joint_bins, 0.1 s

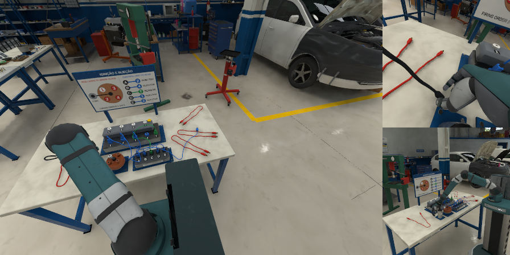R joints 56 58 86 5 46, 457 -526 836, 39 19 -90, -3 -97 -22, 13, tips 15 27 124, 15 67 126, 6 43 74. Torso joints 673. Base. Head -103 45. Camera -78 94 1628, -16 -69 -71, -98 22 0

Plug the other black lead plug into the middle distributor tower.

128 128 128 128 128 34 128 128 128 128 128 128 128 128 128 128 128 128 128 128 128
